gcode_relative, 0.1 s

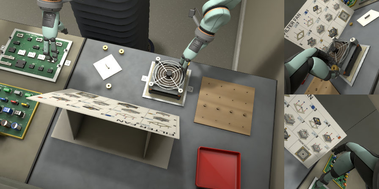R 462 16 244, 0 0 -100, 100 0 0, 81, tips 13 -10 103, 18 89 104, 3 90 105. L 338 405 97, -1 0 -100, -93 37 1, 13, tips 12 -26 104, 20 -51 105, 5 -52 105. Base. Camera 843 374 933, -38 -10 -92, -25 97 0

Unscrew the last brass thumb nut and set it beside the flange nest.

T1 G91 G1 X-0.2 Y-0.4 Z0.1
T2 G91 G1 X0.0 Y0.0 Z0.0 A0.3 B-0.2 C3.6 S0.0
